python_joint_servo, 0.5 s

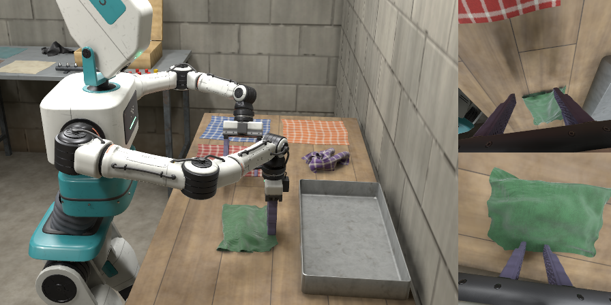R joints 82 13 -87 67 82 -87 55, 545 -61 20, 0 0 -100, 2 100 0, 40. L joints 81 55 -83 100 109 -72 -55, 457 160 87, -5 -50 -86, 100 -9 0, 87. Torso joints 334. Base. Camera 432 -1441 876, -1 91 -41, 100 1 0
right.servo_j([1.424, 0.229, -1.525, 1.175, 1.433, -1.527, 0.967])
right.gripper.move(0.040)
left.servo_j([1.414, 0.966, -1.453, 1.742, 1.910, -1.254, -0.961])
left.gripper.move(0.087)
torso.move(0.334)
base.move(0.000, 0.000, 0.000)

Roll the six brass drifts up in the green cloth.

right.servo_j([1.465, 0.277, -1.520, 1.233, 1.465, -1.557, 0.757])
right.gripper.move(0.034)
left.servo_j([1.510, 0.705, -1.533, 1.636, 1.721, -1.359, -0.758])
left.gripper.move(0.033)
